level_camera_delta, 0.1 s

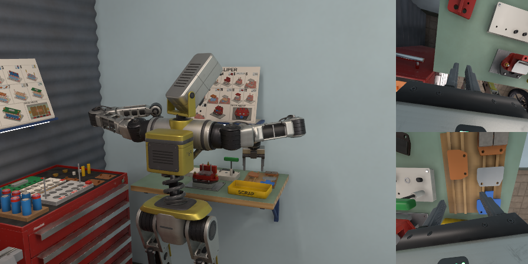R 277 574 1887, 2 98 20, 99 1 -14, 80. L -207 469 1930, 5 99 13, 93 0 -37, 17. Base. Camera 651, 0 20 98, 100 1 0

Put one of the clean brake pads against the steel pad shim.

R545508533503507499500 L500500500 B500500500
